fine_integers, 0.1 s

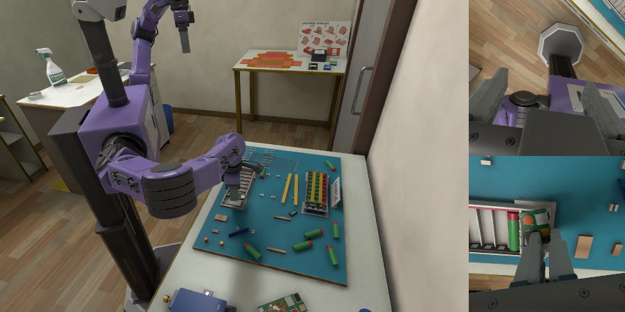R 383 -202 76, 1 -1 -100, -21 -98 1, 12. L 293 207 494, 0 0 -100, 0 -100 0, 94. Base. Camera 292 -845 723, 12 80 -59, 98 -19 -5
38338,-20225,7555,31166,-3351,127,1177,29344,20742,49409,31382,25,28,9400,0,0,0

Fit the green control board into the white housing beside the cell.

37086,-18558,6349,30557,-7180,-4,651,29329,20726,49415,31381,29,40,9400,-4,0,-3
